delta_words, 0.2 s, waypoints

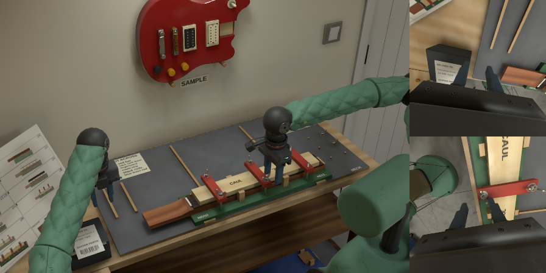R 207 1030 1256, 0 100 0, -49 0 87, 46. L -315 1017 1131, 0 100 0, 90 0 43, 38. Base. Camera 1150, -1 57 82, 100 1 0

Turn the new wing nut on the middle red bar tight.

R right 20 near 9 ccw 7 close 1 L right 1 tipaway 0 B500500500
